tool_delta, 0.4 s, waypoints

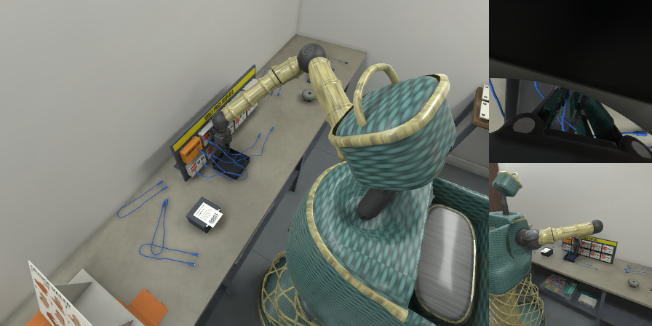R -154 1054 870, -3 100 3, 54 -1 84, 11. Base. Camera 1912, -3 81 59, 100 4 0

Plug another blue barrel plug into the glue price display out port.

R512500500500502500489 B500500500
